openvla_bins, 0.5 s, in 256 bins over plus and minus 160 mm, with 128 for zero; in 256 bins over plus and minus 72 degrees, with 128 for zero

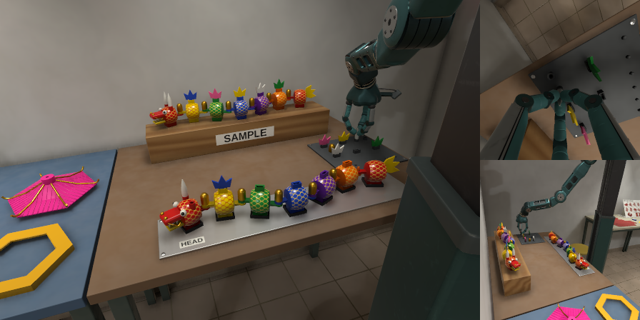R 386 -96 903, 5 88 47, -67 38 -64, 3, tips 0 -10 152, 8 4 151, -10 6 151. Base. Camera 1187, -5 -88 -47

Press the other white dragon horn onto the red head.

99 113 87 127 128 124 23 128 128 128 128 128 128 128 128 128 128 128 128
